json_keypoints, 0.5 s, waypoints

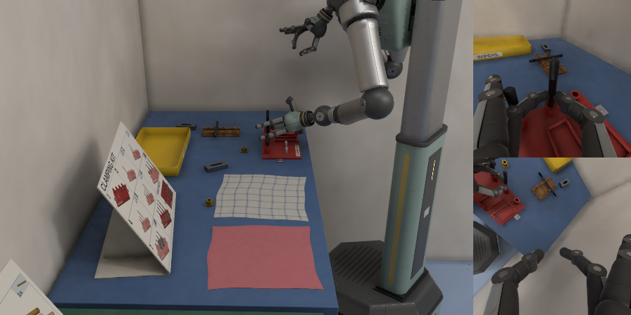R 429 6 1157, 50 33 -80, 86 -6 51, 24, tips 0 -22 145, 23 103 129, 0 20 147, -23 100 131. L 384 254 913, 93 16 -34, 17 -99 -2, 4, tips 0 11 144, 23 -85 143, 0 -11 146, -23 -87 141. Base. Camera -770 1794 1699, 59 -68 -43, -76 -65 -2
{"right": {"points": [369.2, -33.6, 1253.6, 409.6, 7.3, 1145.9, 447.6, 4.8, 1168.3], "thumb": [0.0, -22.2, 144.8], "index": [23.0, 102.6, 129.2], "middle": [0.0, 19.8, 146.7], "ring": [-23.0, 100.4, 131.2]}, "left": {"points": [273.1, 234.2, 953.7, 386.4, 241.9, 912.9, 382.3, 266.0, 913.4], "thumb": [0.0, 11.3, 144.3], "index": [23.0, -84.5, 142.9], "middle": [0.0, -10.9, 146.2], "ring": [-23.0, -87.3, 141.2]}, "base": [0.0, 0.0, 0.000]}

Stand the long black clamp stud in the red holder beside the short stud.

{"right": {"points": [369.5, -33.7, 1253.4, 409.7, 7.4, 1145.7, 448.1, 4.8, 1168.3], "thumb": [0.0, -21.7, 145.3], "index": [23.0, 102.7, 129.4], "middle": [0.0, 19.3, 146.8], "ring": [-23.0, 103.7, 127.9]}, "left": {"points": [273.0, 233.6, 953.8, 386.7, 239.1, 912.9, 381.7, 268.3, 913.8], "thumb": [0.0, 15.1, 144.7], "middle": [0.0, -14.6, 146.1], "ring": [-23.0, -88.8, 140.5]}}
